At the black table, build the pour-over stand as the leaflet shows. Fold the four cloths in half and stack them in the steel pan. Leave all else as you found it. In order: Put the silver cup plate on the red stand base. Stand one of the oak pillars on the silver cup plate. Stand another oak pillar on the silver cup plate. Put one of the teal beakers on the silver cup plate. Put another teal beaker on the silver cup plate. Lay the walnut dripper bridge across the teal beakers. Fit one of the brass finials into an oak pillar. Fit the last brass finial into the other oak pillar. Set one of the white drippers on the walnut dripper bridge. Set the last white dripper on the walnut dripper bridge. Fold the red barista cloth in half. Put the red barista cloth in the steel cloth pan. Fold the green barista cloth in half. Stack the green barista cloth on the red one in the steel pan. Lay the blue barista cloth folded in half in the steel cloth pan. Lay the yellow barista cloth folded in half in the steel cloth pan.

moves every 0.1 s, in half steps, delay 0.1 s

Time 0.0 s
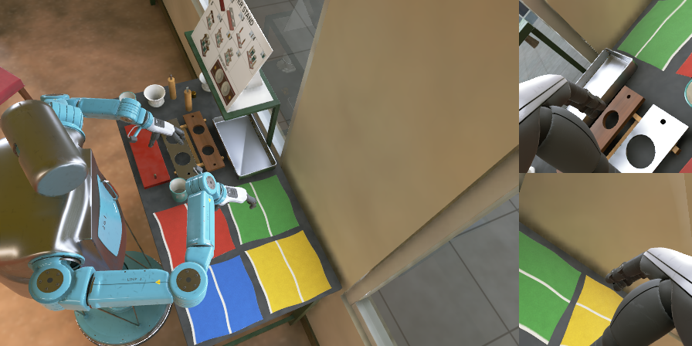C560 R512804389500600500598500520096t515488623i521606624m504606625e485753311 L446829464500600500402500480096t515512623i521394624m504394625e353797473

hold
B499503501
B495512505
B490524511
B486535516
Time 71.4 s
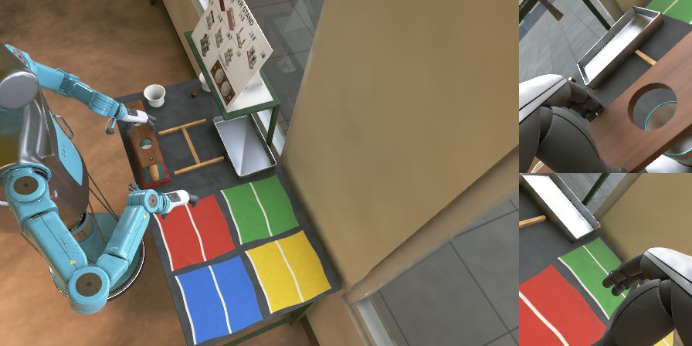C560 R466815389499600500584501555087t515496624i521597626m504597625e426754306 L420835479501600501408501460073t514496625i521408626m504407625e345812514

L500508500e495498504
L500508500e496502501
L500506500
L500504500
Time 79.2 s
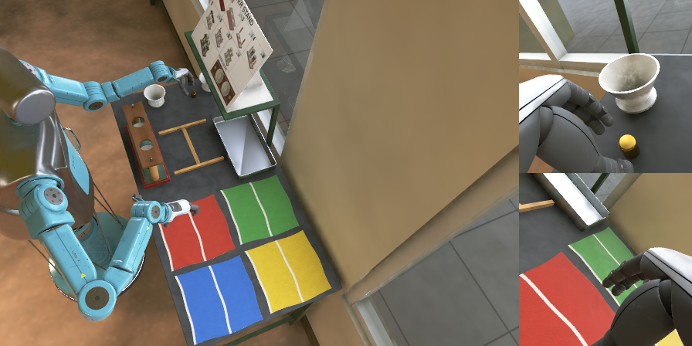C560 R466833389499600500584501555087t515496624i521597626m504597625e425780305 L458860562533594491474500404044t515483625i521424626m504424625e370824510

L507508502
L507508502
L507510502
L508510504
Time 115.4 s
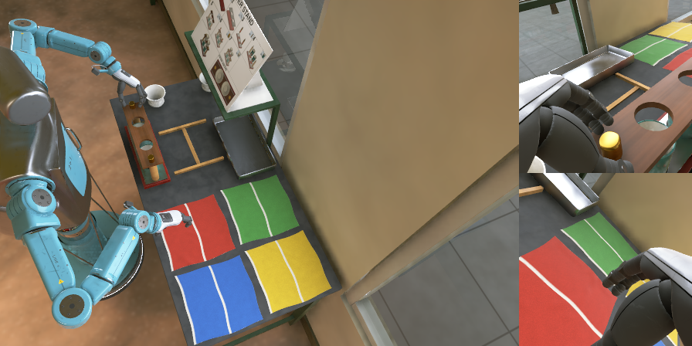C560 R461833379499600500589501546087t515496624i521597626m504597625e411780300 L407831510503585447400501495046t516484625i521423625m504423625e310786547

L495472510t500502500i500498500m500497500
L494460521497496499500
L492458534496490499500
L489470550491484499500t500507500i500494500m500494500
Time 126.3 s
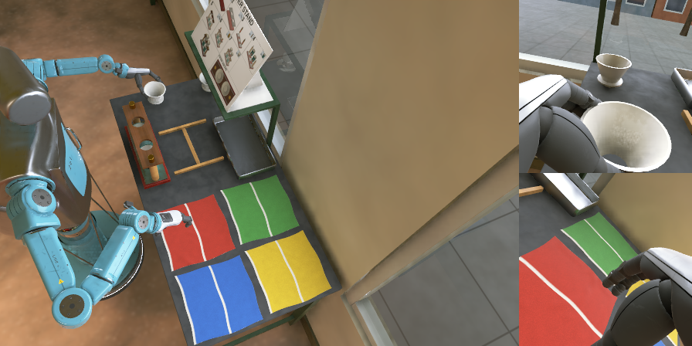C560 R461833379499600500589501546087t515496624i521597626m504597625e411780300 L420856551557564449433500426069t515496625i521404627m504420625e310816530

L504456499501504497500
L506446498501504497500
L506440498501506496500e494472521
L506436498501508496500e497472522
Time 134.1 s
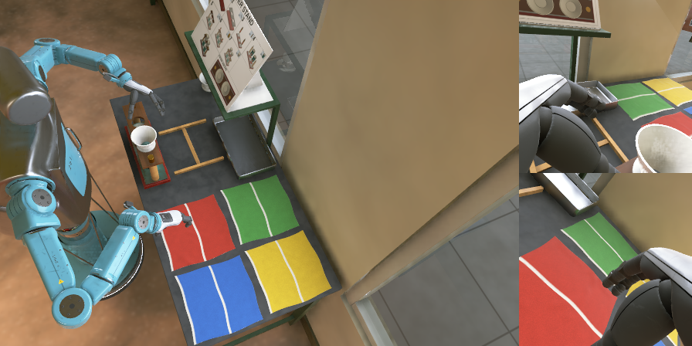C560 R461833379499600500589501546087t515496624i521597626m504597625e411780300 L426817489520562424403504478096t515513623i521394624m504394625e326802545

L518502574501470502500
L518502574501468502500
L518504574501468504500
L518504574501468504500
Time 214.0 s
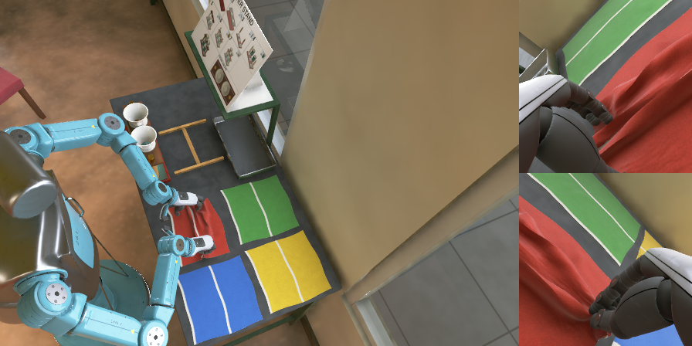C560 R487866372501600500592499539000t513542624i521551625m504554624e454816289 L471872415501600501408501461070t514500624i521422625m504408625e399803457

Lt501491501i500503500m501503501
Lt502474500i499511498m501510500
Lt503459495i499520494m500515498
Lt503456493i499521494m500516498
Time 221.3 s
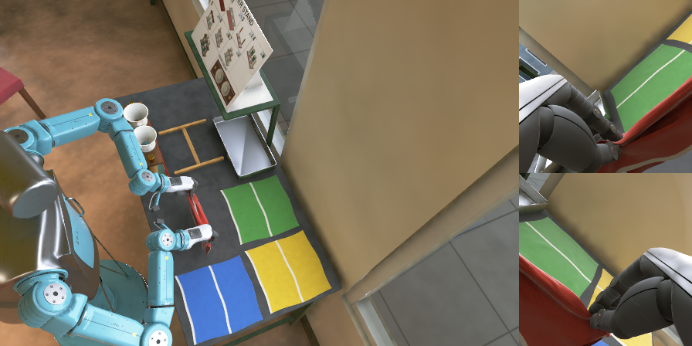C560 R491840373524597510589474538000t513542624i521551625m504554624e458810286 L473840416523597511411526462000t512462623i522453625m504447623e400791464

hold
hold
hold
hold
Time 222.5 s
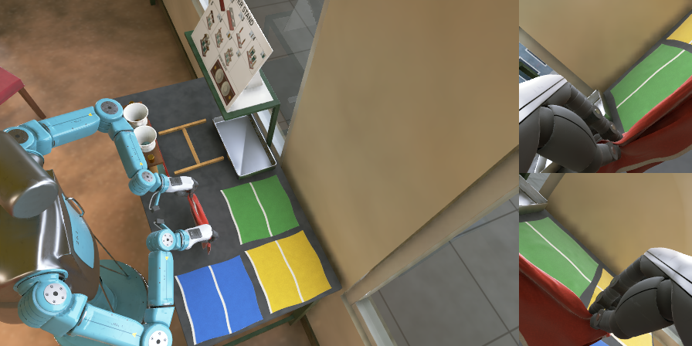C560 R491840373524597510589474538000t513542624i521551625m504554624e458810286 L473840416523597511411526462000t512462623i522453625m504447623e400791464

R502506499499500503500 L503506501497500503500
R503508501497500505500 L503510501497500505500
R503508501498500507500 L503510501498500507500
R503508501498500507500 L503514501497500509500
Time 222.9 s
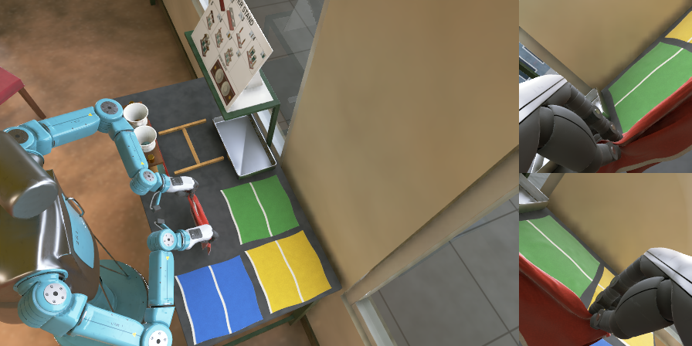C560 R491841373522597509589476538000t513542624i521551625m504554624e458810286 L473841416521597509411523461000t512462623i522453625m504447623e400792463

R503508501496500508500 L504514501495500510500
R503510501496500508500 L504514501494500508500
R503510503496500508500 L505514503496500508500
R503510503496500508500 L503514501497502509500
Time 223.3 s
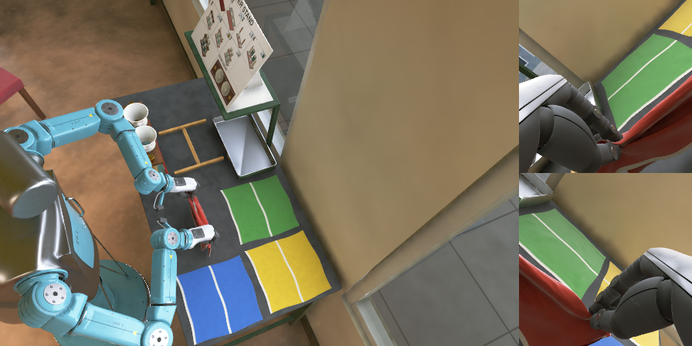C560 R492843373517598507591482538000t513542624i521551625m504554624e459810287 L474844417515599507410516460000t512462623i522453625m504447623e400792463

R504510501496500508500 L503514501497500509500
R504510501499500509500 L504514501497500509500
R503510503498500507500 L504514501497500509500
R503510503496500508500 L504514501494500508500
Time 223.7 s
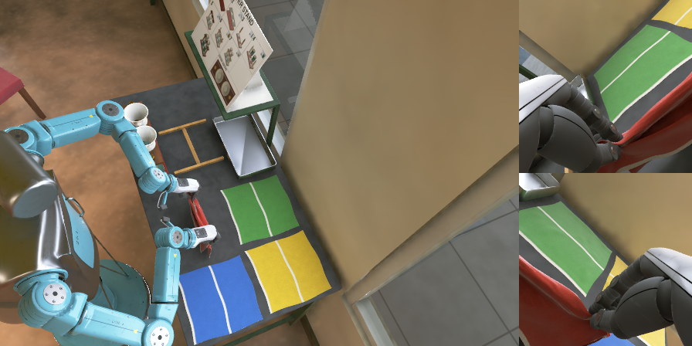C560 R492845374511599505591488539000t513542624i521551625m504554624e459810289 L474847417508600504409509460000t512462623i522453625m504447623e401792462

R503510501496500508500 L503516501494500508500
R503510501496500508500 L500518500496500508500
R503510501496500508500 L497520499498500507500e505500496
R501512502496500508500 L492520496
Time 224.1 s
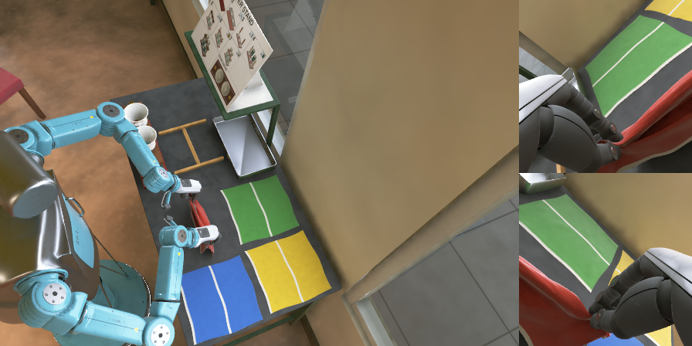C560 R492847374506600502592494539000t513542624i521551625m504554624e460810291 L474850417502600501408502460000t512462623i522453625m504447623e401793461

R498514501498500507500 L488520495499500503500
R494516500499500504500 L483522493
R491518497499500503500 L483522493
R488520495 L483522493
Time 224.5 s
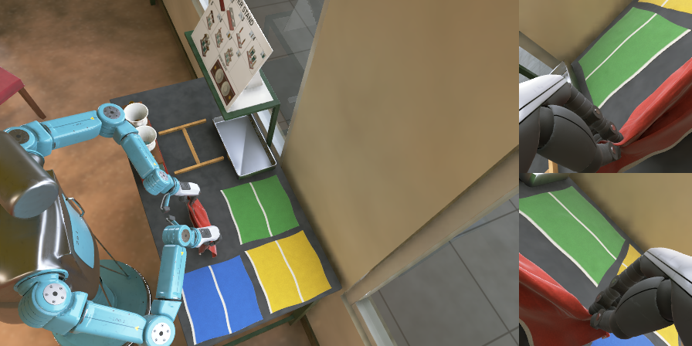C560 R492850374501600500592499539000t513543624i521551625m504554624e459811292 L472855416500600500408500460000t512462623i522453625m504447623e401795461

R486520496 L484520495
R486516496 L486518494
R489512497 L488516495
R493510498 L492512496
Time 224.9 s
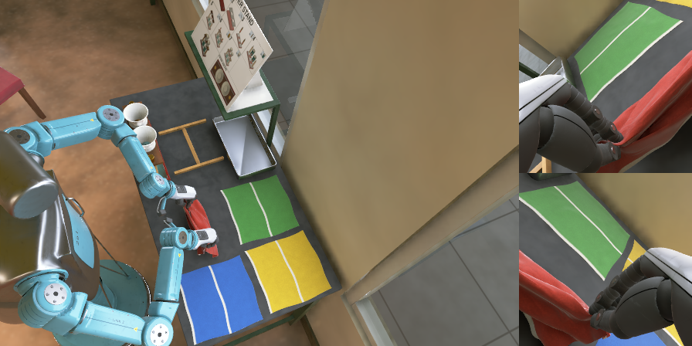C560 R489854373500600500592500539000t513543624i521551625m504554624e458812291 L469859414500600500408500460000t512462623i522453625m504447623e400797461

R496508499 L495508497
R497504499 L497504497
L497502499
hold
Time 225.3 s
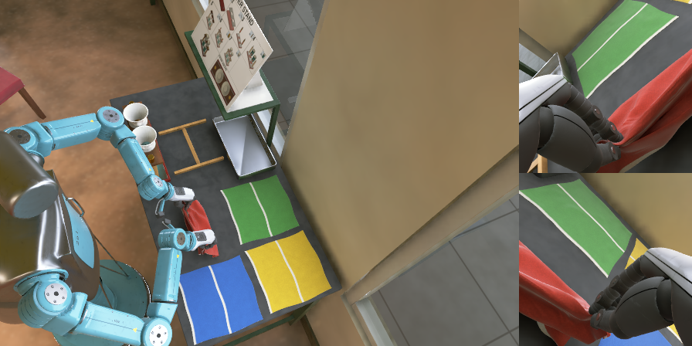C560 R488855373500600500592500539000t513543624i521551625m504554624e457813290 L467861414500600500408500460000t512462623i522453625m504447623e399798460

hold
hold
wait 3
R503502501 L503504501
R505504503 L504508501
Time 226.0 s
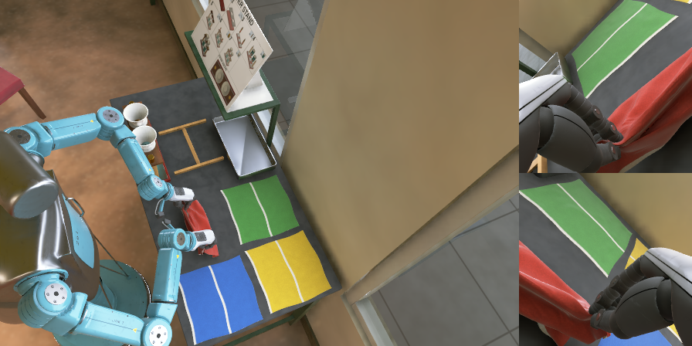C560 R488855373500600500592500539000t513543624i521551625m504554624e457813290 L467861414500600500408500460000t512462623i522453625m504447623e399799460

R505506503 L507512502502500499500
R505508503 L507514502
R508508504 L507516502501500497500
R508510506 L508516504
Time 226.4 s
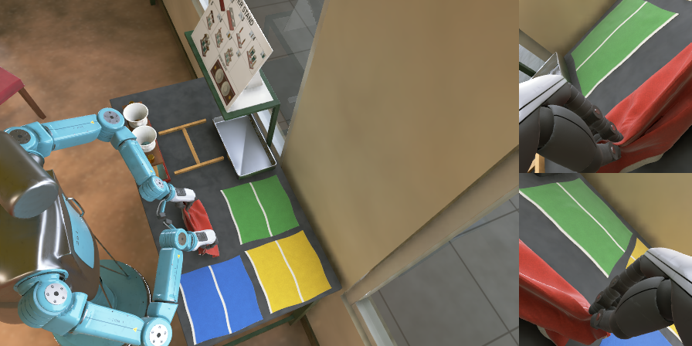C560 R489857373500600500592500539000t513543624i521551625m504554624e457814291 L469864414500600501408500460000t512462623i522453625m504447623e399800459

R508510506 L509516503
R506512504 L509518503
R505512503e503496501 L507518502499500498500e503502495
R505512503 L507518502
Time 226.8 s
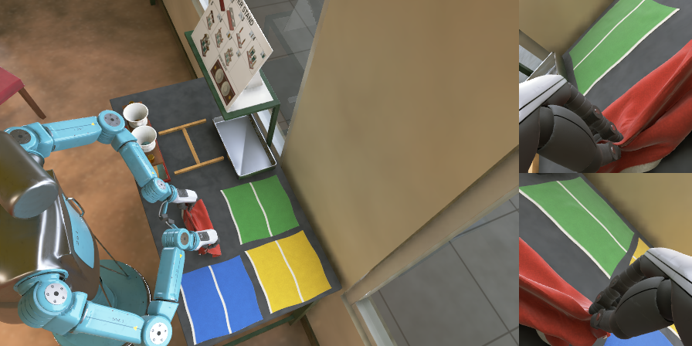C560 R491859374500600500592500539000t513543624i521551625m504554624e457814292 L470867415501600501408501460000t512462623i522453625m504447623e399801458

R505510503 L507516502
R504510501 L504516501502500499500
R503506501 L503510501
R501504502 L503506501
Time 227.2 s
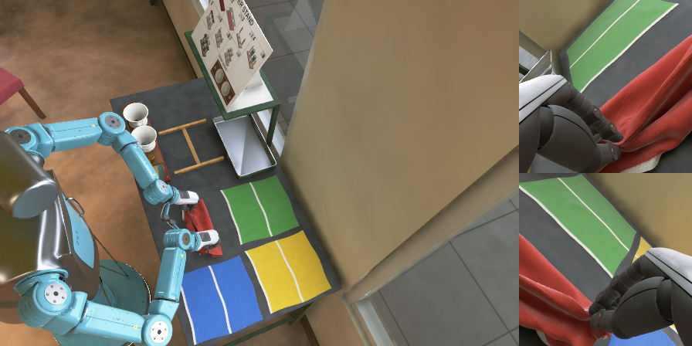C560 R492861375500600500592500539000t513543624i521551625m504554624e457814292 L472870415502600501408502460000t512462623i522453625m504447623e400802457

L503504501
hold
L500502500
hold
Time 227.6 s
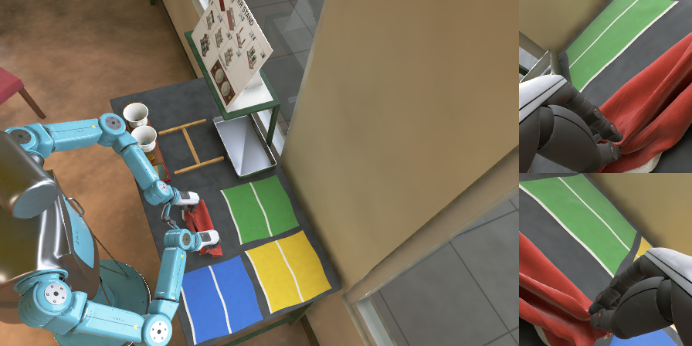C560 R492861375500600500592500539000t513543624i521551625m504554624e457814293 L472871415502600502408503460000t512462623i522453625m504447623e400802456

hold
R496502501
R490504501
R484506503
R480508502
R476510504
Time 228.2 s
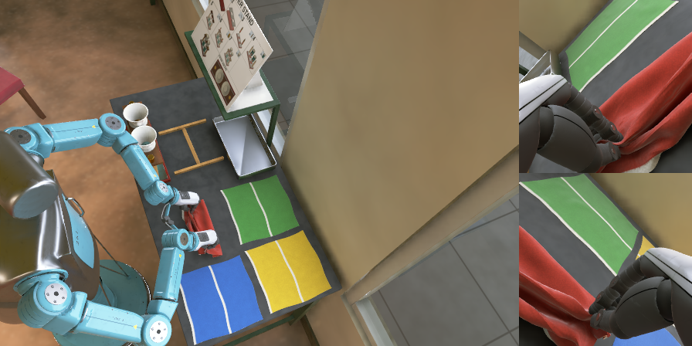C560 R489862375500600500592500539000t513543624i521551625m504554624e456815293 L472871415502600502408503460000t512462623i522453625m504447623e400802456

R476510504
R482508504
R488504502
hold
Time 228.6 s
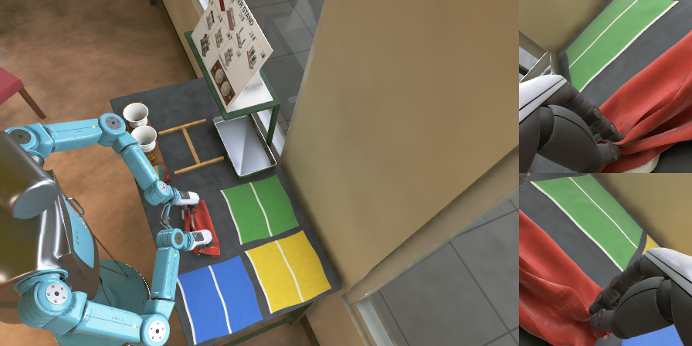C560 R485864376500600500592500539000t513543624i521551625m504554624e455817293 L472871415502600502408503460000t512462623i522453625m504447623e400802456

hold
hold
L500502500
hold
L500504500
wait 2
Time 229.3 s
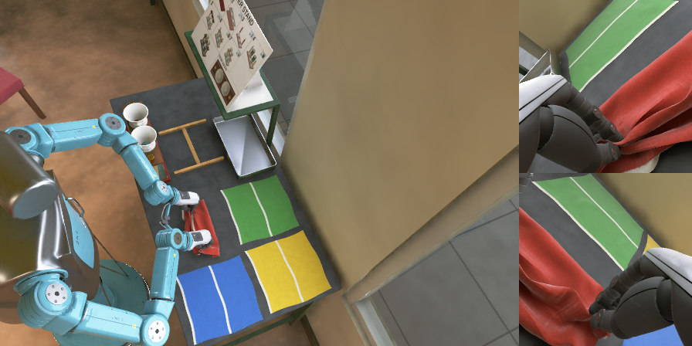C560 R485864376500600500592500539000t513543624i521551625m504554624e455817293 L472871415502600502408503460000t512462623i522453625m504447623e400803456

hold
L497502499t506479492i497514493m501503499
L495500497t505489497i499503498m500498501
L495500497t504500500i499492500m500495501
L495500497t503509501i500483501m500490501
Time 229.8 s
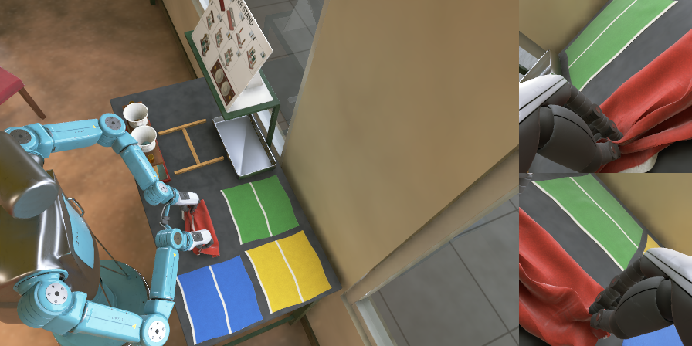C560 R485864376500600500592500539000t513543624i521551625m504554624e455817293 L472871415502600502408503460000t512461623i522451625m504445624e400803456

L495500497t504507502i499489500m500495501
L495500497t503512502i499487500m500492501
L495500497t501505501i499496500m500496501
L495500497t500508500i500493500m500492500
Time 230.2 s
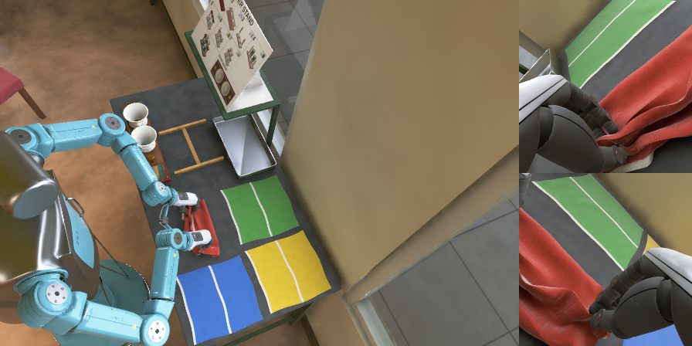C560 R485864376500600500592500539000t513543624i521551625m504554624e455817293 L470871414502600502408502460021t516471625i521435625m504435625e399803457

L495500497t499502499i500498500m500497500
L495500497t499507500i500494500m500493500
L495500497t499503500i500497500m500497500
L495500497t500507500i500493500m500493500
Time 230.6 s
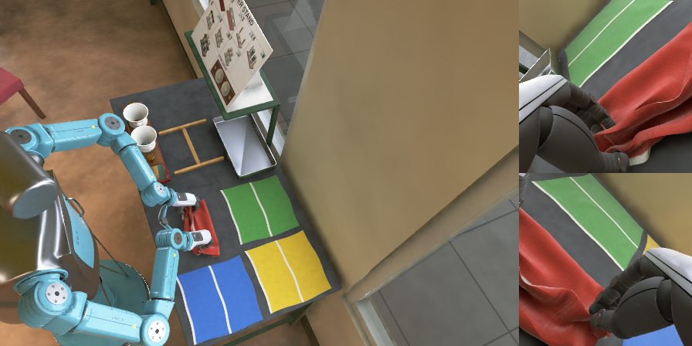C560 R485864376500600500592500539000t513543624i521551625m504554624e455817293 L469871414502600502408503460031t515476625i521430625m504430625e399803457

L495500497t500503500i500497500m500497500
L495500497t500507500i500493500m500494500
L493500498t500503500i500497500m500497500
L493500498t500507500i500494500m500494500
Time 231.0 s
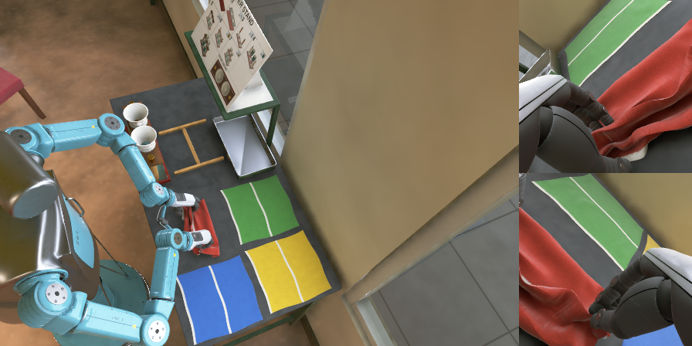C560 R485864376500600500592500539000t513543624i521551625m504554624e455817293 L468871413502600502408503460043t515482625i521424625m504424625e399803457

L495500497t500503500i500497500m500497500
L495500497t500507500i500494500m500494500
L494500496t500503500i500497500m500497500
L495500497t500507500i500493500m500494500
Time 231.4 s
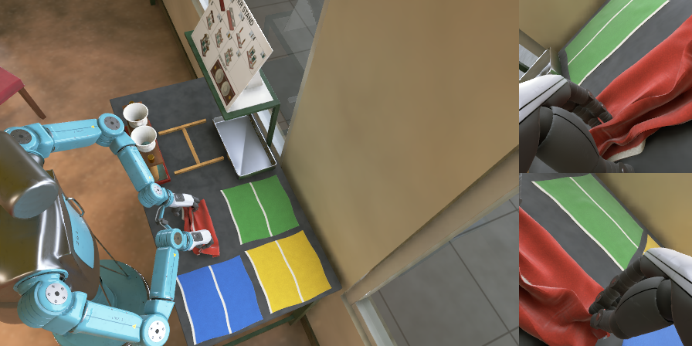C560 R485864376500600500592500539000t513543624i521551625m504554624e455817293 L467871413502600502408503460055t515488625i521418625m504418625e398804457

L495500497t500503500i500497500m500497500
L495500497t500507500i500494500m500493500
L494500496t500504500i500497500m500496500
L495500497t500507500i500494500m500494500
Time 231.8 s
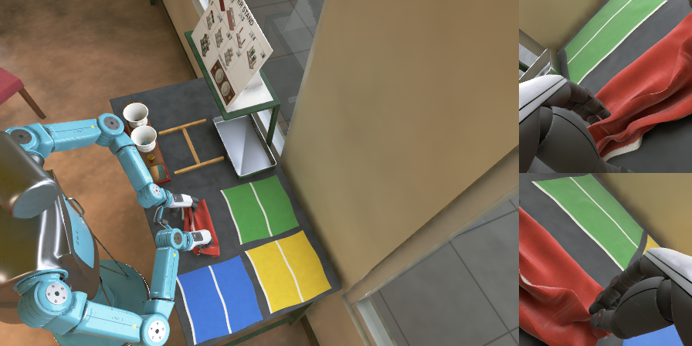C560 R485864376500600500592500539000t513543624i521551625m504554624e455817293 L466871412502600502408502460067t515494625i521413625m504412625e398804457

L495500497t501504500
L495500497t501506500i500494500m500494500
L495500497i500495500
L495500497t500506500i500494500m500494500
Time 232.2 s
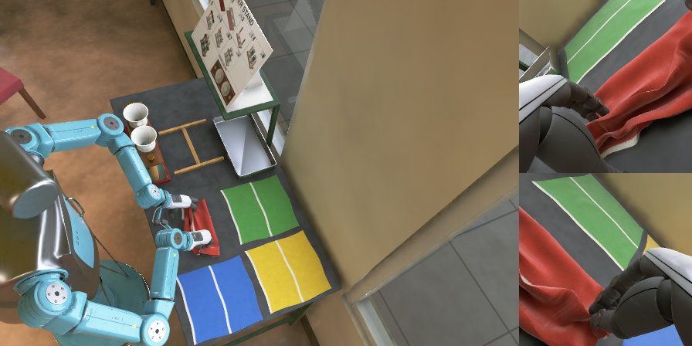C560 R485864376500600500592500539000t513543624i521551625m504554624e455817293 L465871412502600502408503460079t515500625i521406625m504406625e398804457

L495500497t500505500i500495500m500495500
L495500497t500504500i500496500m500496500
L495500497
L495500497
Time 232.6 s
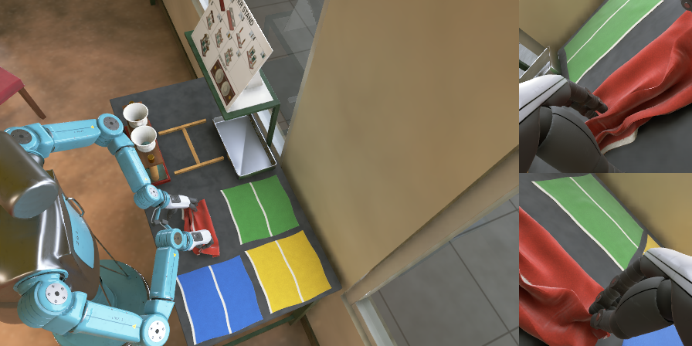C560 R485864376500600500592500539000t513543624i521551625m504554624e455817293 L464871411502600502408503460091t515506625i521400625m504401625e397805458

L495502497
L497504499
hold
hold
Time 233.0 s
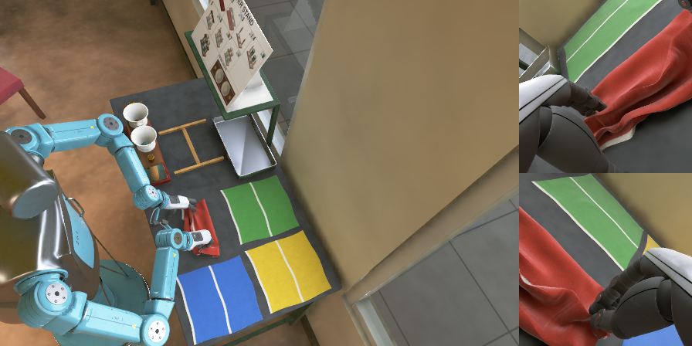C560 R485864376500600500592500539000t513543624i521551625m504554624e455817293 L463872411502600502408503460092t515507625i521399625m504400625e397805458

hold
L503468501497502499500t500501500m500499500
L506442504
L504452505
L501482502
